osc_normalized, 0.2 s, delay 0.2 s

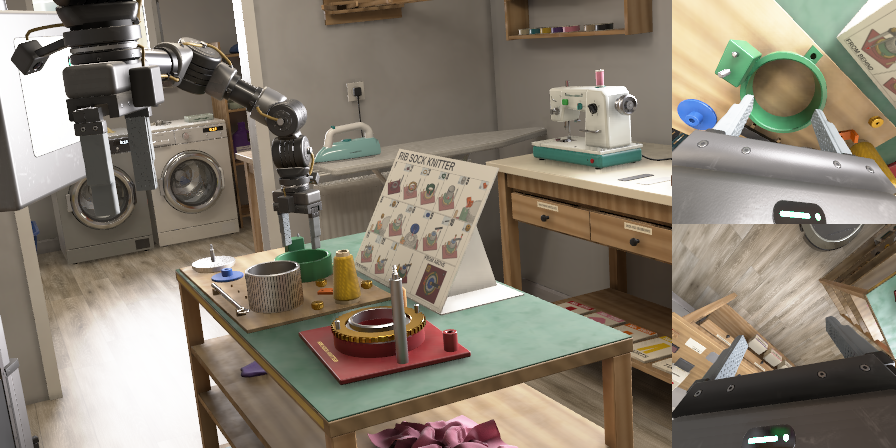R 395 -494 427, 0 0 -100, 0 100 0, 110. L 390 629 88, 0 0 -100, 80 -60 0, 82. Base. Camera 676 -1294 557, -10 97 -22, 99 8 -10

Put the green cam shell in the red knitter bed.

[0.000, 0.000, 0.000, 0.000, 0.000, 0.000, -1.00, 0.000, -0.001, -0.088, 0.000, 0.000, 0.000, -0.48, 0.000, 0.000, 0.000]
